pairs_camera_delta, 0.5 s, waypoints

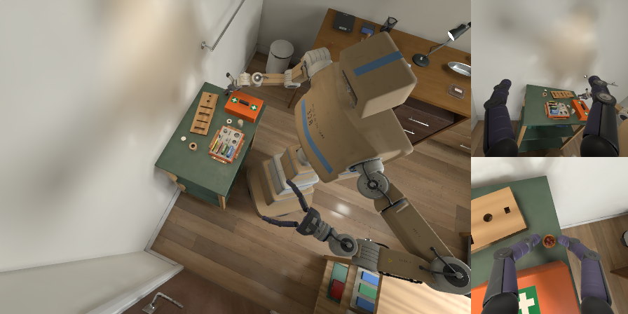R -59 -465 1466, -49 -7 87, 63 -72 29, 29, tips 0 -24 146, 0 22 147. L 143 149 730, -81 -53 24, 54 -84 -6, 126, tips 0 75 146, 0 -74 147. Base. Camera 2075, 4 -35 -94

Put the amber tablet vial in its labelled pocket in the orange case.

R: position x=-1 y=+8 z=+20 rotation rx=+0.0 ry=+0.0 rz=-0.1 grip=+8 thumb thumb_x=+0 thumb_y=-4 thumb_z=+0 index index_x=+0 index_y=+5 index_z=+0 | L: position x=+0 y=+0 z=+0 | base forward=+0 left=+0 turn_left=+0.0
